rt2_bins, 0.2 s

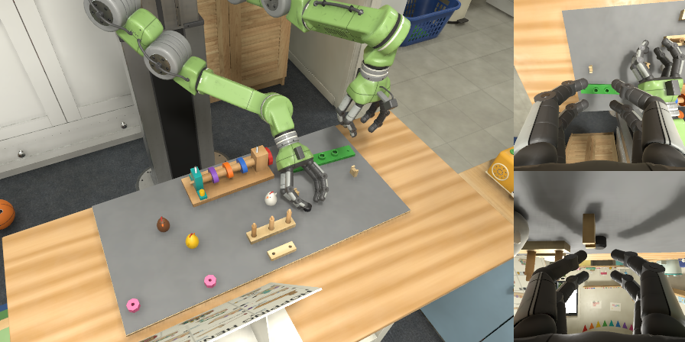R 633 155 54, 83 1 -56, -2 100 0, 34, tips 18 -25 146, 18 25 147, -18 25 147, -18 -25 147. L 578 307 209, 1 0 -100, -8 -100 0, 33, tips 18 25 147, 18 -25 147, -18 -25 147, -18 25 147. Base. Camera 1131 -249 869, -59 30 -75, 43 90 2

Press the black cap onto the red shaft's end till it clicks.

0 128 128 126 128 128 128 185 128 128 128 128 128 128 128 128 128 128 128 128 128 128 128 128 128 128 187 128 128 128 128 128 128 128 128 128 128 128 128 128 128 128
